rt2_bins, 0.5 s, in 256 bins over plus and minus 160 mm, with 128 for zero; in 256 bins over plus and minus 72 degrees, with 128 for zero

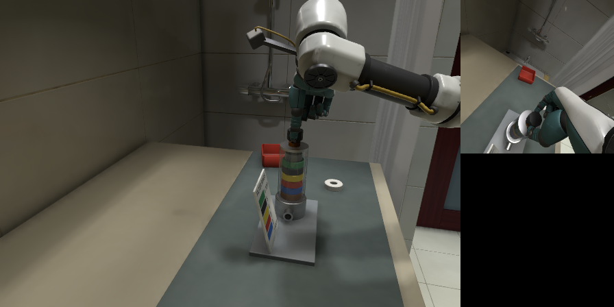R 576 -293 207, 11 -4 -99, -33 -94 0, 17, tips 15 24 124, 15 68 126, 6 44 74, -10 40 66, -21 39 59. Base. Camera 718 346 410, -2 -93 -37, -100 2 -1

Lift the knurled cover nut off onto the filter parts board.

0 128 128 128 129 128 210 254 129 136 126 129 117 126 128 128 124 128 128 124 128 129 124 128 128 128
